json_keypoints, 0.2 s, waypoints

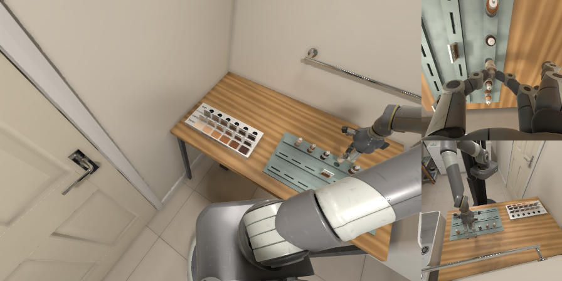R 382 -521 128, 7 -6 -100, 77 -63 9, 10, tips 0 -18 175, 30 109 170, 0 16 177, -30 110 169. Base. Camera 10 150 894, 55 -5 -84, -9 -100 0
{"arm": {"points": [373.8, -514.2, 247.5, 370.3, -511.4, 126.7, 393.4, -530.3, 129.3], "thumb": [0.0, -17.6, 175.4], "index": [30.3, 108.8, 169.6], "middle": [0.0, 15.5, 177.4], "ring": [-30.3, 110.1, 168.8]}, "base": [0.0, 0.0, 0.000]}

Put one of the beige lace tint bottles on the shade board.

{"arm": {"points": [394.8, -483.6, 289.4, 394.8, -483.4, 169.0, 410.3, -496.0, 170.7], "thumb": [0.0, -4.6, 170.2], "index": [30.3, 104.2, 172.1], "middle": [0.0, -5.4, 168.1], "ring": [-30.3, 105.8, 170.9]}, "base": [0.1, -0.1, -0.001]}
